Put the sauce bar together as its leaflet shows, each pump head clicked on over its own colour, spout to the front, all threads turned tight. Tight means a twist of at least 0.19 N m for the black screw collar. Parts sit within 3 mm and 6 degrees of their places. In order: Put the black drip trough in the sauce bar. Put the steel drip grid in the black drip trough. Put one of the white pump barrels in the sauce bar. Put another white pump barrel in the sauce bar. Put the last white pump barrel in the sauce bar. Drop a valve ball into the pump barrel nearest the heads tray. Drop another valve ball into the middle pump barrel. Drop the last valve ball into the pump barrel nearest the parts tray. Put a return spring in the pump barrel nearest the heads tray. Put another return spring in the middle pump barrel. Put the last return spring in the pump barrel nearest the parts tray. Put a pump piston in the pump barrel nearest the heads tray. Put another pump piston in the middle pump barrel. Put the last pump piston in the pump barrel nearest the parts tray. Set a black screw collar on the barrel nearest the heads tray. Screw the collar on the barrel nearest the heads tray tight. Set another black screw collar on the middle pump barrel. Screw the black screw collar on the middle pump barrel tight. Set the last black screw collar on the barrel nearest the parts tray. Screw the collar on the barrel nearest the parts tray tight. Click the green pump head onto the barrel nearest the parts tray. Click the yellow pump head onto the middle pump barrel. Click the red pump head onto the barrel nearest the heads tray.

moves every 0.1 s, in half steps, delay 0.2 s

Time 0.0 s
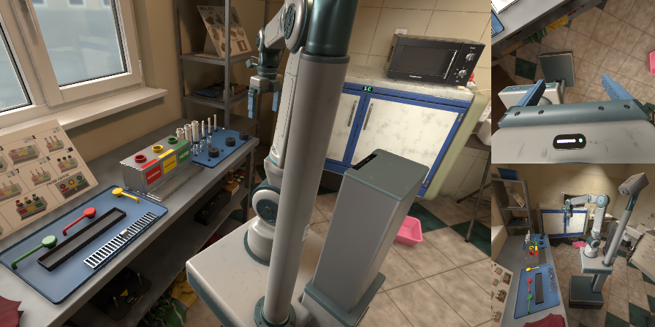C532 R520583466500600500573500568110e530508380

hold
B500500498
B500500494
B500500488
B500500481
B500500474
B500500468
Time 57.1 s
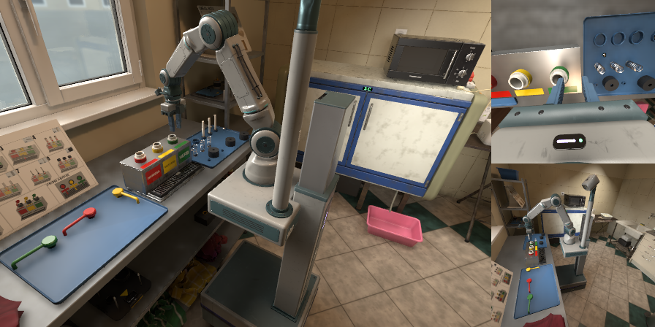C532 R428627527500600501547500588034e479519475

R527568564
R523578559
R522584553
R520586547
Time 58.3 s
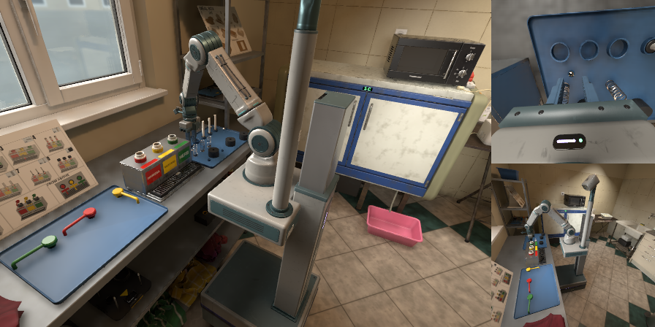C532 R437658550500600500547500588034e466536497

R499542496e482522510
R499538498501500502500
R501532497
R500528500
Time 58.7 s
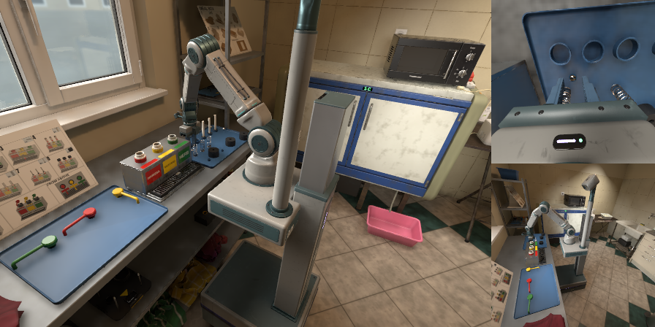C532 R437666549500600500547501588034e463540499

R500516500
hold
hold
R500500500500500500466
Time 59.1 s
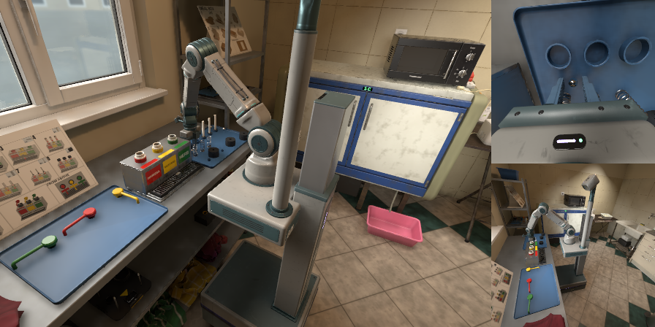C532 R437670549499600500547500588034e462542501

hold
hold
hold
hold
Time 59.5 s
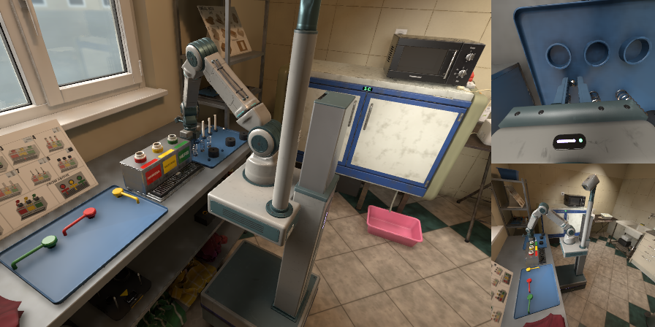C532 R437670549499600500547500588016e462542501

hold
R500476500
R499448498
R497420492
R494406485
R487402470
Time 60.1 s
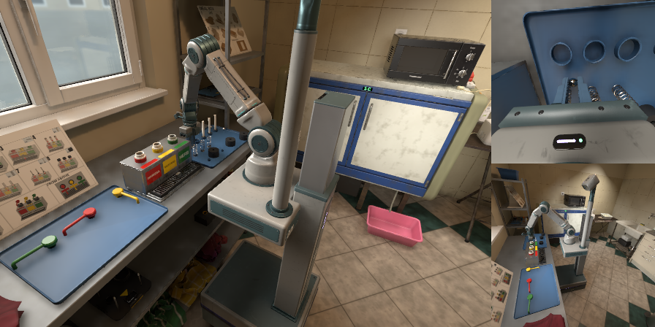C532 R437662549499600500547501588016e464539499

R481406458
R474412448
R472418442
R472426437
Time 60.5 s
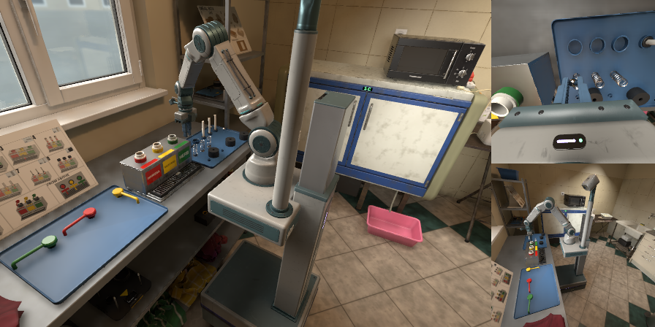C532 R433642542499600500547500588016e471527488

R470436431e523474448
R464458423
R460478416
R458490410
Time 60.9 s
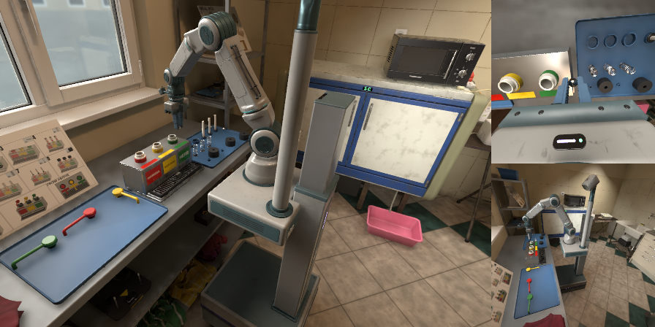C532 R426626525499600500548501588016e479519473

R455494405
R453496403
R453498403
R456498404499500498500
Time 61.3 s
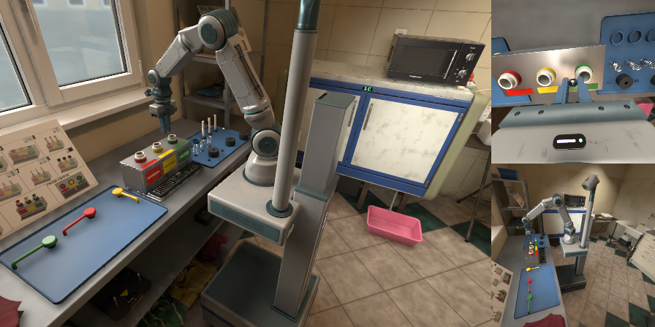C532 R417624508499600500548500588016e479518467

R456500404
R456506404500500500500
R458512410
R467514430
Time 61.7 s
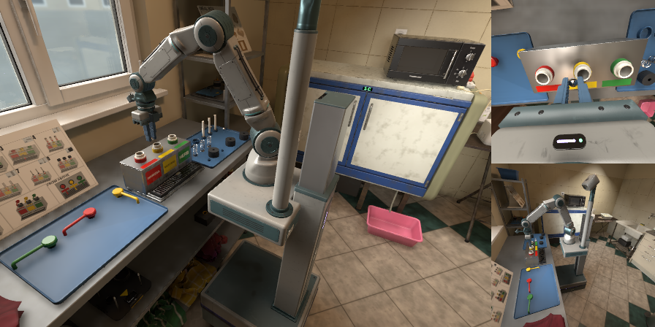C532 R407624487500600500548500588016e477519460

R477512453
R490508475
R497502492
hold
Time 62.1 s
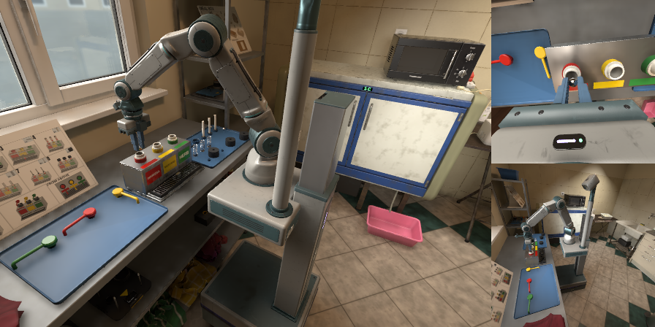C532 R401627473500600500547500588016e473522454

hold
hold
R499508503e493504493
R499516506
R499518503
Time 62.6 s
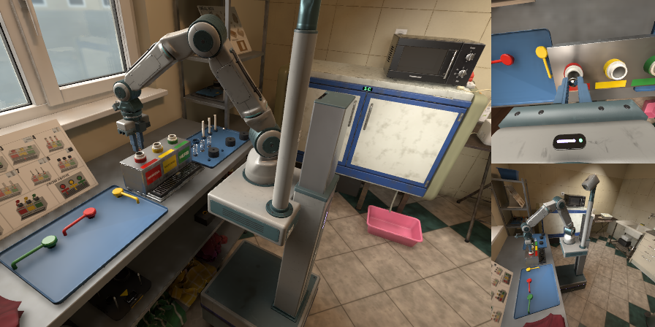C532 R401627473500600500548500588016e472522453

R499514503
R501508502
hold
hold
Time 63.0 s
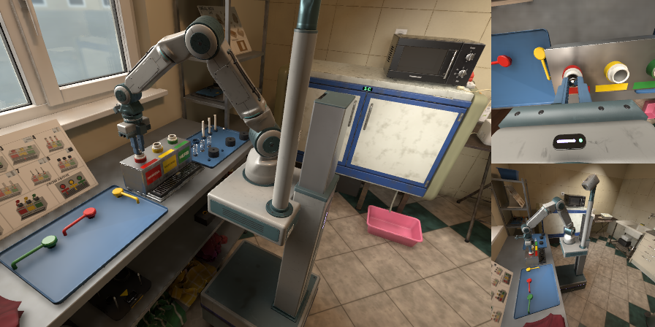C532 R401630474500600500548500588016e471523453

hold
R500500500500500500514
hold
hold
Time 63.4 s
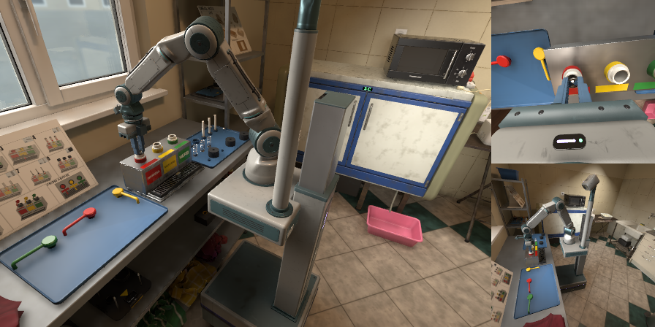C532 R401631474500600500548500588016e471523453

hold
R502492503
R504480509
R509474530500500500497
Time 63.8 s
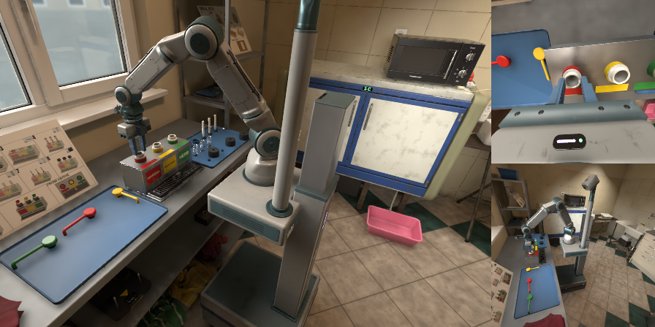C532 R401630474500600500548500588030e471523453

R519480560502500499500
R529490585503500501500
R533496598
R535498604
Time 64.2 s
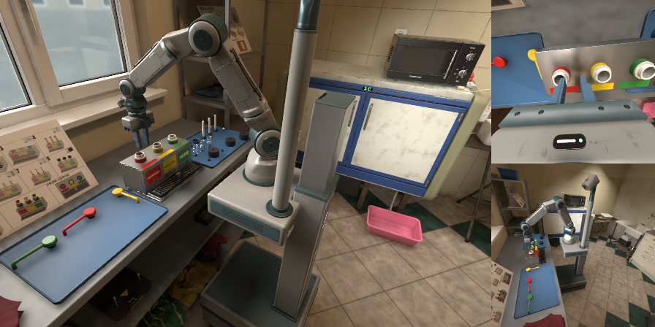C532 R405626485500600501548499588027e474521458

R534500607503500501500
R536500606
R537500603503500501500
R535502604
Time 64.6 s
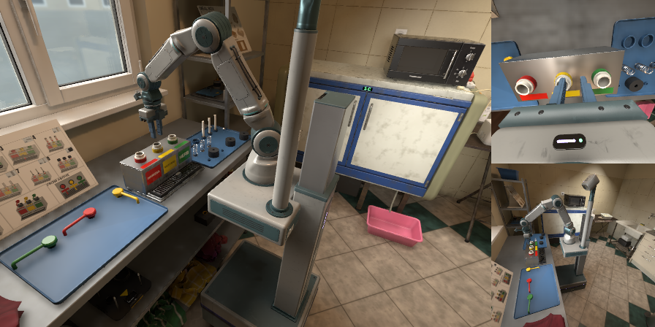C532 R413626508499600502547499588027e475520466

R535504604503500501500e490512536
R535506604504500499500e489514537
R534508603e490516546
R535510604503500501500e489518551
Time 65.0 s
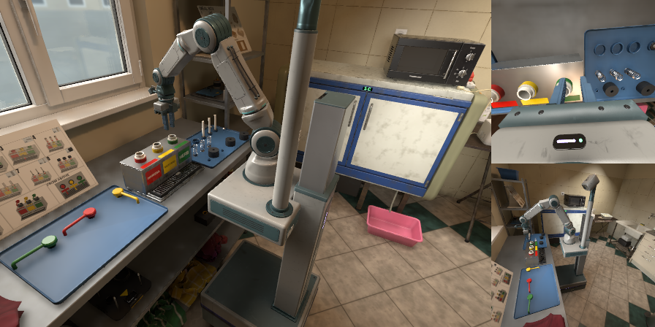C532 R419627528499600503547497588027e474522473

R536514606
R535514604503500501500
R534516603503500501500
R536516602503500501500
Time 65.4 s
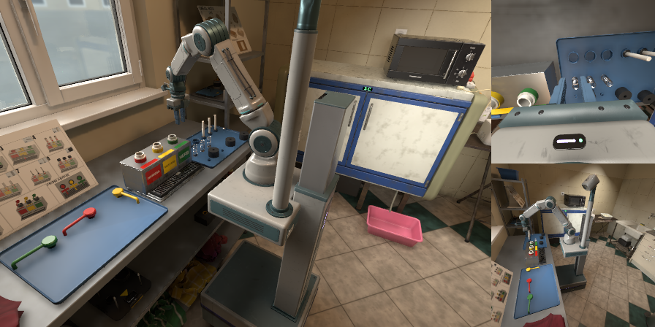C532 R428629553499600505547496588027e471527487

R537516603503500501500
R535516604503500501500
R535516604504500502500
R536514602
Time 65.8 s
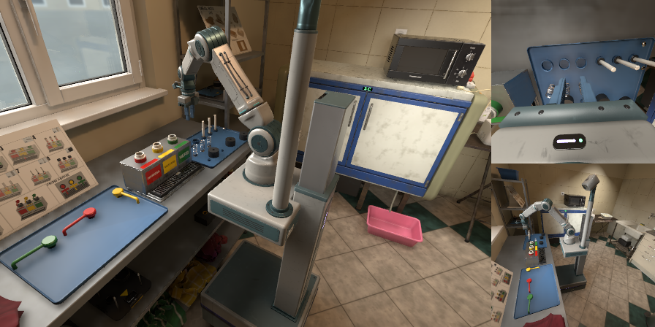C532 R435633573499600506547495588027e471532498

R536514602503500501500
R534520603503500501500
R534526603503500501500e506562569
R535534597503500501500
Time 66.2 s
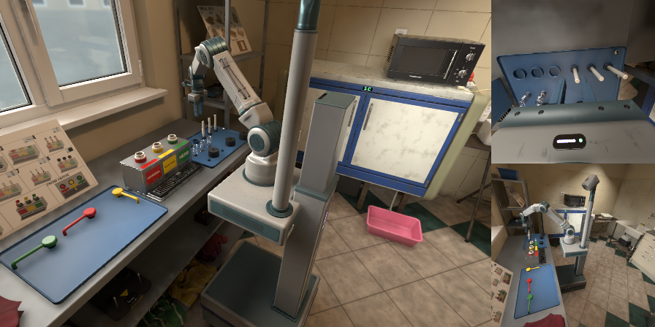C532 R442636595499600508547494588027e472541513

R532546592504500502500
R530560586
R527570578503500501500
R521566563
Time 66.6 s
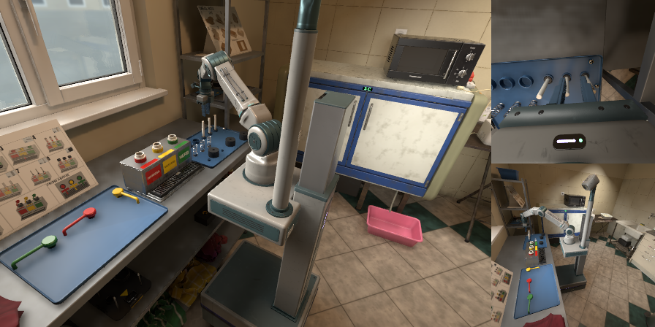C532 R451646618498600510547492588027e475561532

R514552546
R508532526
R502514511503502501500
hold
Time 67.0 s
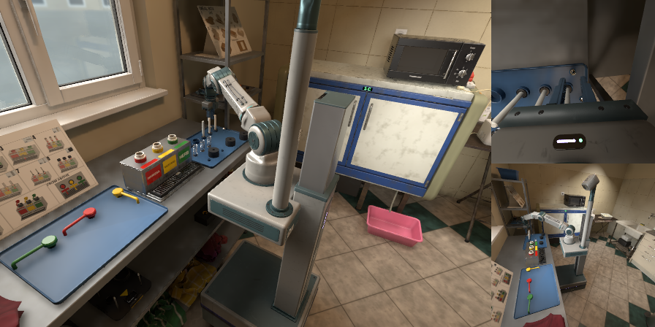C532 R454657628498600510547492588027e478574540

hold
hold
R497516499
R497534499501498502500
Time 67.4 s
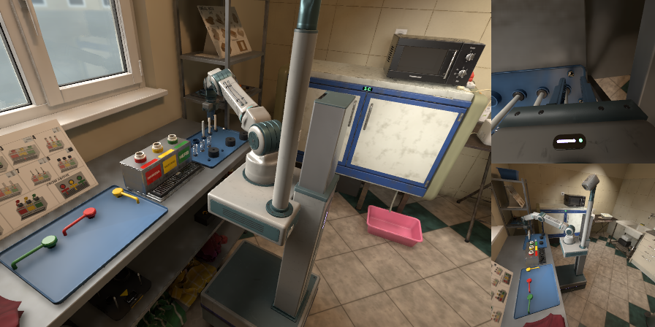C532 R454658628498599511548491587027e479576541

R497542499
R500538500
R500534500
R500528500
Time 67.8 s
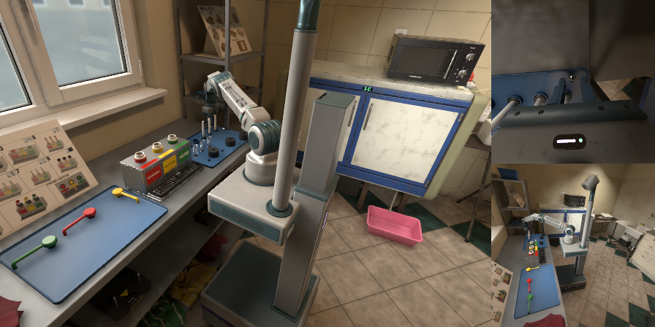C532 R454666628498599511547491588027e478580542

R500516500
hold
R500500500
R500500500500500500473
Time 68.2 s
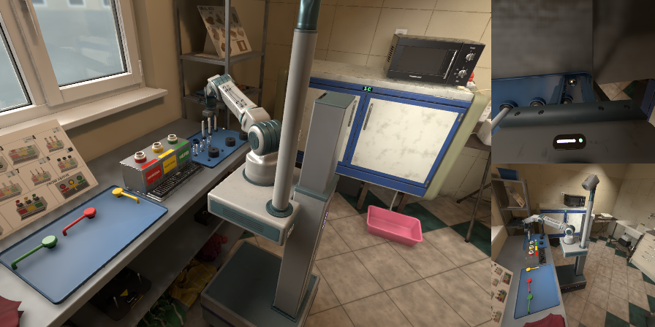C532 R454670628498599511547491588027e478582542

hold
hold
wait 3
R499474496
R497446488
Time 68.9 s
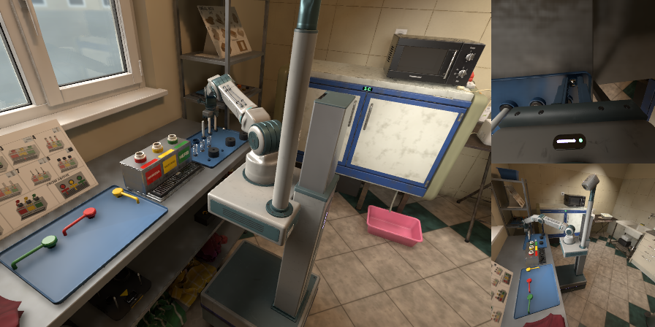C532 R454670628498599511547491588016e478582542

R490422471
R484414452497500499500
R480410439e480412446
R479414430
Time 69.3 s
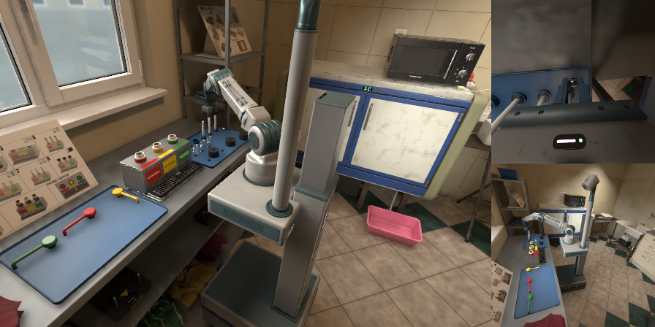C532 R453660626497599512547491588016e477573539

R476426419496500498500
R474440409
R469458402
R467472394497500499500
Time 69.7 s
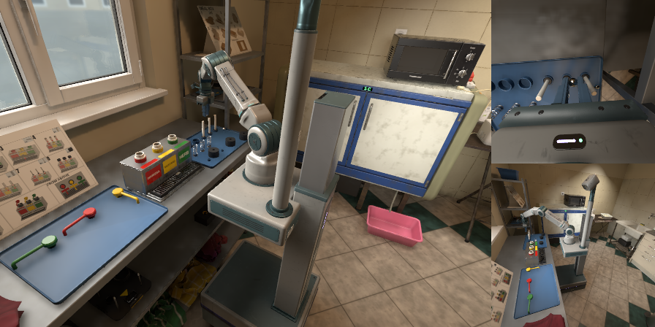C532 R447640608498599510547492588016e473549522

R467480392496500498500
R468482393496500498500
R468482393496500498500
R468482393
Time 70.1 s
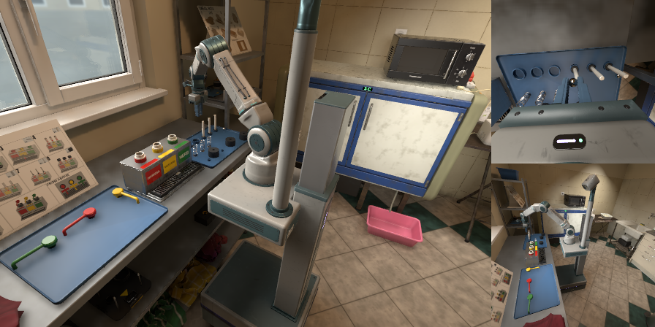C532 R440634586498600508547493588016e472536506

R467484392497500499500e500464430
R467484392496500501500e503468433
R467482392494500499500
R469482395
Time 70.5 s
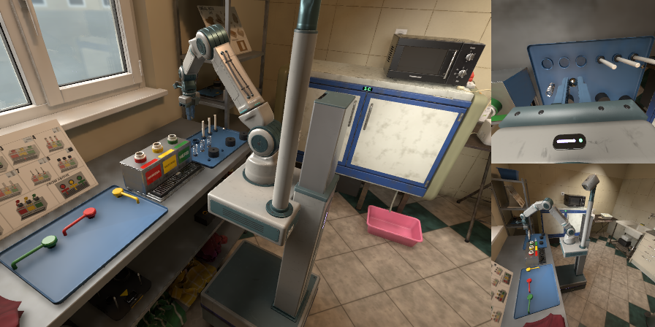C532 R433631562499600507547495588016e472528491

R467482394
R466482393497500499500
R467484392
R468486393496500498500
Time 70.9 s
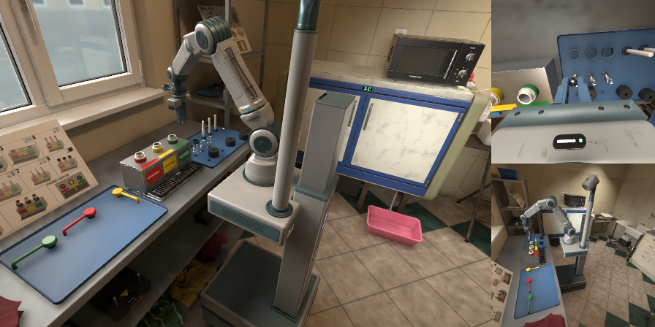C532 R427628542499600505547496588016e474523481

R468488393496500498500
R467492392496500501500
R467502392
R469510398497500499500
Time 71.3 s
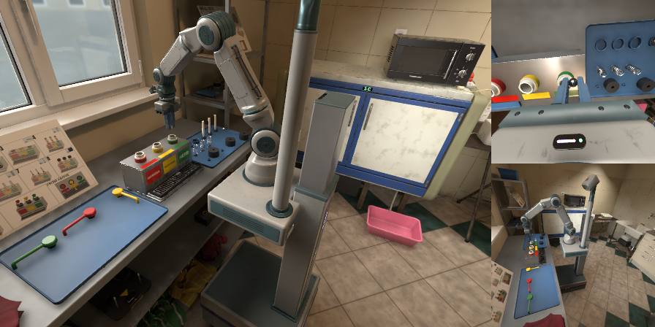C532 R419624516500600502547498588016e478519468

R476514419
R483512444497500499500e490504475
R492506471
R498502489
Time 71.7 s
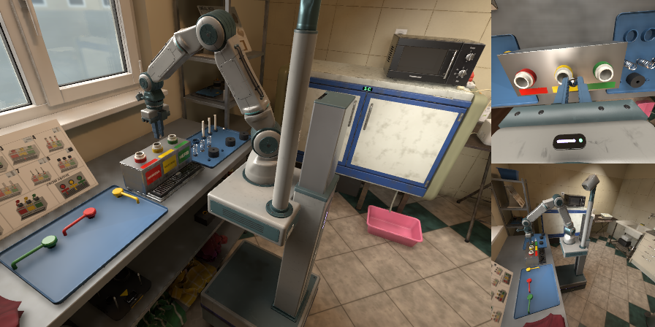C532 R413626498500600501547499588016e478519463

hold
hold
hold
R497508502
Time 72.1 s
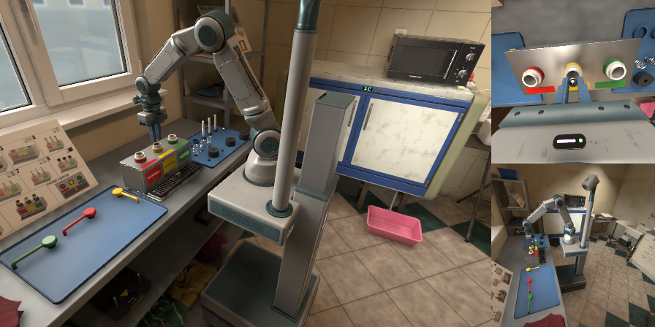C532 R412627494500600500547500588016e477519461

R496518505
R498520504
R498514501
R500506500
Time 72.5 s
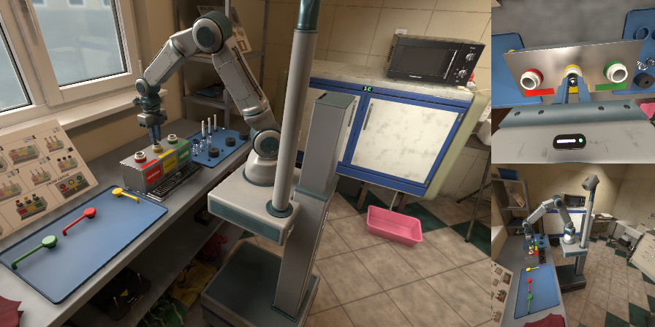C532 R412629495500600500547500588016e476520461

hold
hold
hold
R500500500500498500514
hold
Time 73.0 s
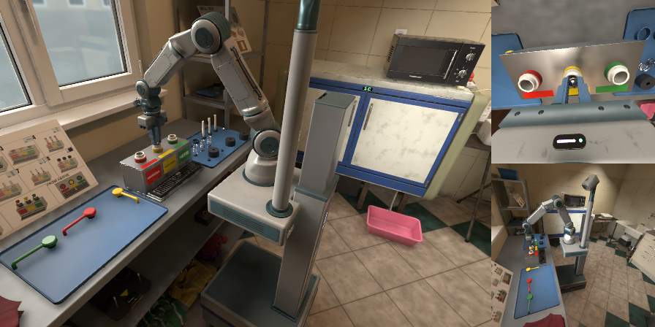C532 R412631495500600500547500588016e475520462

R500500500500500500500
hold
R501490502
R502470503
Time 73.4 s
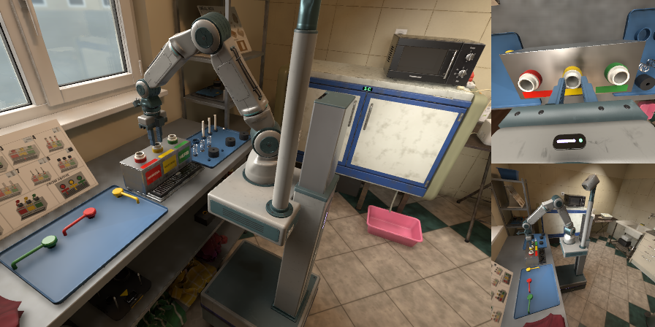C532 R412631495500600500547500588030e475520462

R511460519500506500497
R523468547500518500500
R535482573500526500500
R541492588501532502500
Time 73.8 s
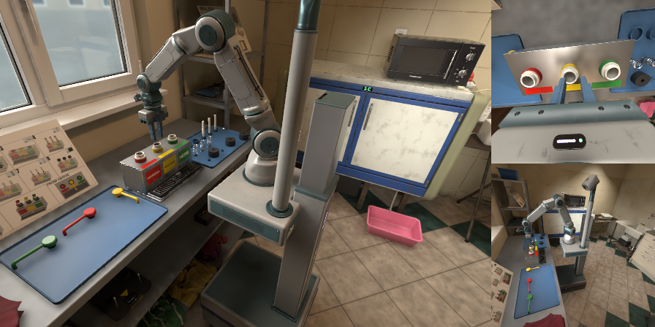C532 R414624499500600500552500585027e479518463

R545498595501534502500
R547502597501534502500
R547504597500534500500
R545504595500534500500
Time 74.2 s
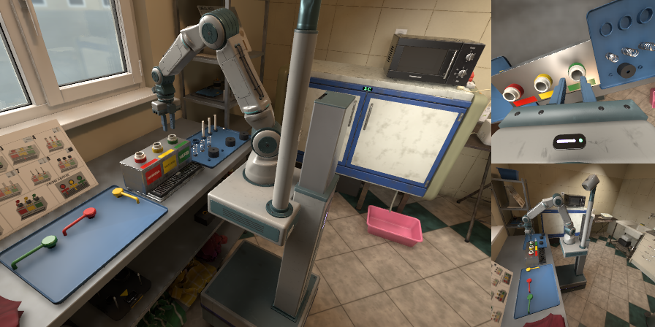C532 R422623517499600501569500573027e480518467

R547508597503534501500
R547512597503534501500
R547512597503534501500e477520537
R545512595501534502500
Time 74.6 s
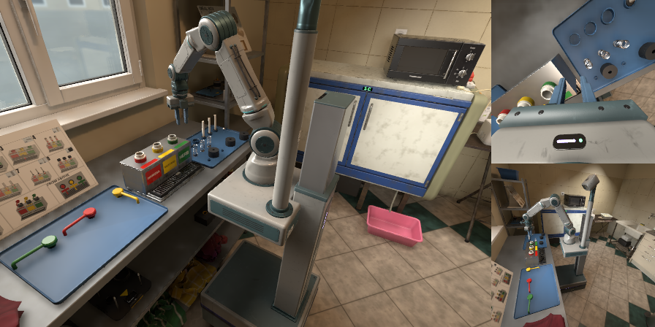C532 R433625537499600502585500553027e478520475

R547514594501534502500
R548516595503534501500
R545516595503532501500
R545514595503532501500
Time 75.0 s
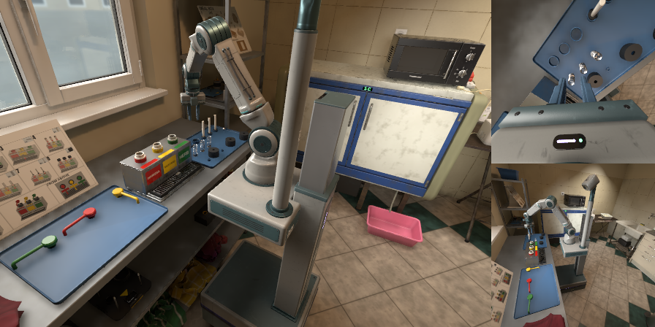C532 R443628558499600503596500529027e474524485

R547514597502534499500
R547514597502534499500
R545516595503534501500
R547516594503534501500e495550564
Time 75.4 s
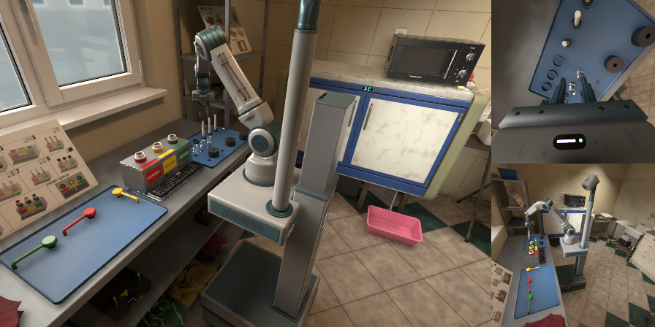C532 R453631579500600504600500504027e471532498

R547514594503534501500e497554567
R545514595503534501500e504556570
R547516594503534501500
R547518594503534501500
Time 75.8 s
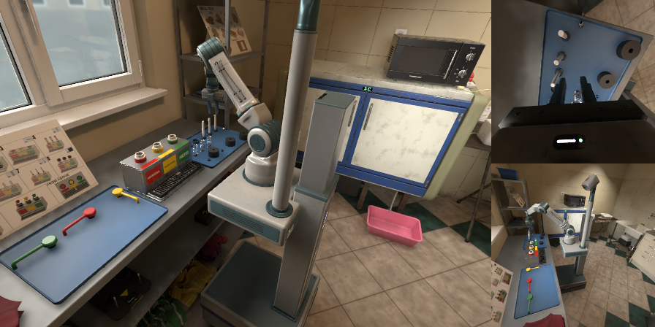C532 R463634599501600505598500479027e470543512

R542524583502528499500
R531536563502522499500
R520558540503514501500
R509580520501506502500
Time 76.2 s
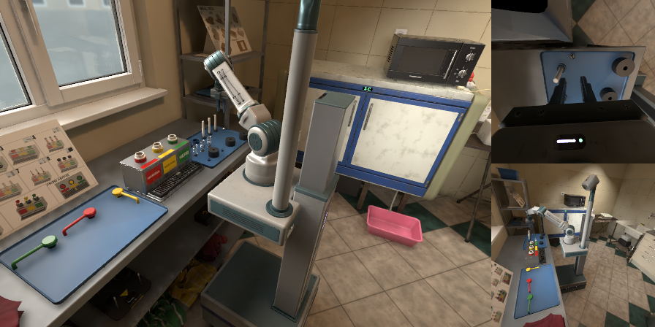C532 R472639618503600505590499457027e474556528

R503582508501502502500
R501566504
R501540502
R501516502500502500500
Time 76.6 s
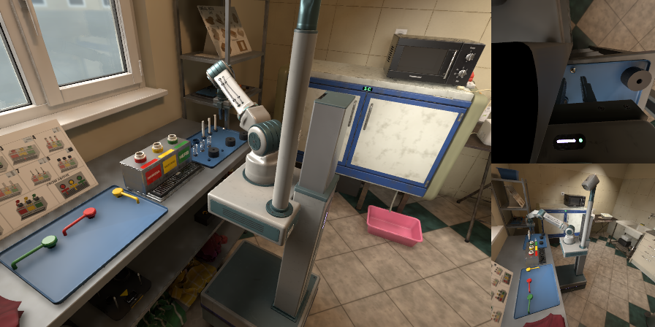C532 R474654622503600506588500453027e475567535

R500502500
hold
hold
R500516500
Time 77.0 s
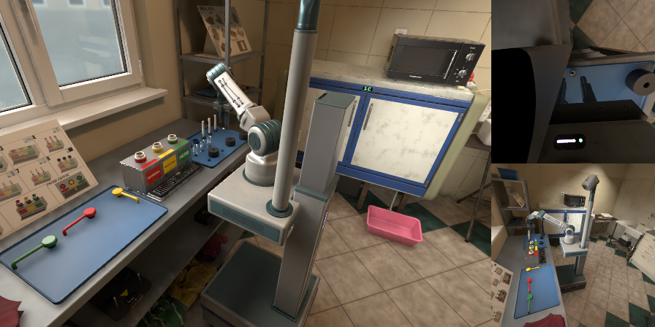C532 R474658622503600506588500452027e475569536

R500534500502498499500
R499542498
R499540498
R500534500
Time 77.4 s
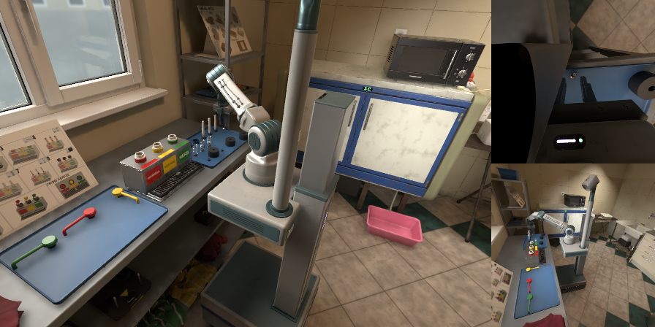C532 R474663622503600506588500453027e475571536

R500528500e493522505
R500516500
hold
hold
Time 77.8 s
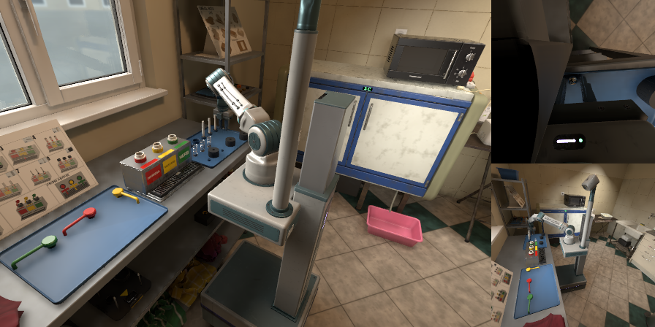C532 R474670622503600506588500453027e474575537

R500500500500500500473
hold
hold
hold
hold
